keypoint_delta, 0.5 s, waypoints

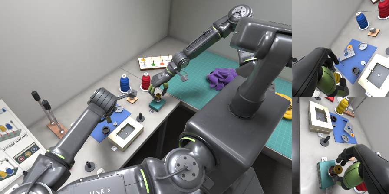R 80 690 674, 1 100 0, -97 1 -23, 32, tips 15 23 124, 24 71 125, 6 70 125, -10 40 60, -22 40 55. L -153 591 455, -1 100 0, 45 0 -89, 25, tips 17 -20 106, 17 -75 107, 6 -44 74, -10 -40 66, -21 -39 60. Base. Camera 782, 1 73 69, 100 -2 0

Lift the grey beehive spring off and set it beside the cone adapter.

R499502501494500497502500499t501501500i500499500m500499500r500500504l501499505 L498500500501500504504500495t499501500i500500500m500500501r500500500l500499499 B500500500
